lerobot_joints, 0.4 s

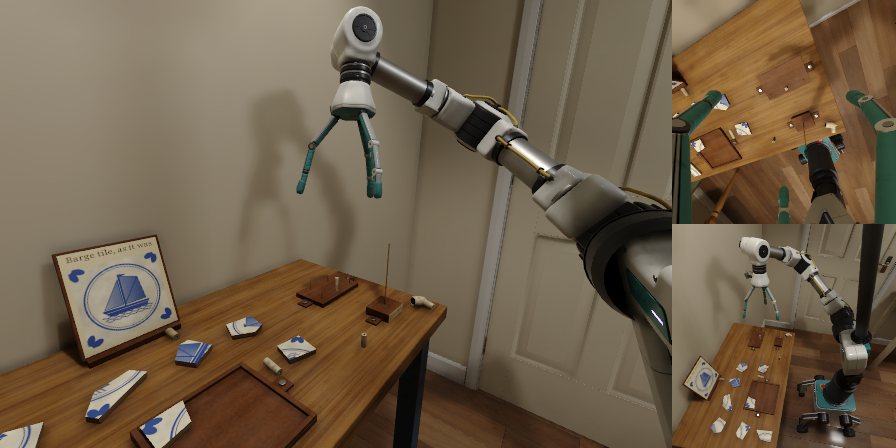R joints 146 39 -97 81 -56 107 19, 568 -128 229, -6 14 -99, -88 -48 -2, 175, tips 0 -96 200, 83 48 200, -83 48 200. Torso joints 122. Camera 281 399 313, 50 -83 -24, -85 -52 3
{"j1.pos": 146.4, "j2.pos": 39.2, "j3.pos": -96.9, "j4.pos": 81.0, "j5.pos": -55.5, "j6.pos": 106.8, "j7.pos": 18.9, "grip.pos": 100, "thumb_x.pos": 0.0, "thumb_y.pos": -96.2, "thumb_z.pos": 199.6, "index_x.pos": 83.2, "index_y.pos": 48.0, "index_z.pos": 199.6, "middle_x.pos": -83.2, "middle_y.pos": 48.0, "middle_z.pos": 199.6, "t1.pos": 121.6}

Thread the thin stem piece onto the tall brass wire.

{"j1.pos": 150.9, "j2.pos": 34.5, "j3.pos": -104.5, "j4.pos": 79.8, "j5.pos": -57.8, "j6.pos": 105.5, "j7.pos": 15.8, "grip.pos": 100, "thumb_x.pos": 0.0, "thumb_y.pos": -96.2, "thumb_z.pos": 199.6, "index_x.pos": 83.2, "index_y.pos": 48.0, "index_z.pos": 199.6, "middle_x.pos": -83.2, "middle_y.pos": 47.9, "middle_z.pos": 199.6, "t1.pos": 121.0}
